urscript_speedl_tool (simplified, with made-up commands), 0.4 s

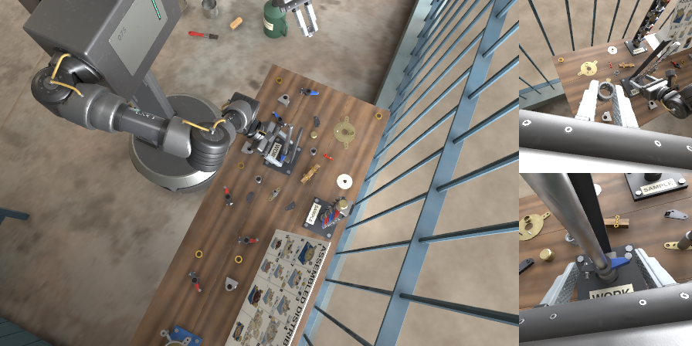R 83 1192 389, 69 64 -33, -43 0 -90, 82. L 144 887 666, 39 64 -65, -86 0 -52, 22. Base. Camera 2016, 0 97 25, 100 0 0

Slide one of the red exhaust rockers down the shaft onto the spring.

right: speedl(in_tool([-0.012, 0.045, -0.113, 0.08, -0.12, -0.10]), a=5)
right: rq_move(48)
left: speedl(in_tool([0.090, 0.227, 0.153, 0.10, 0.00, -0.08]), a=5)
left: rq_move(255)
set_base([0.000, 0.000, 0.000])
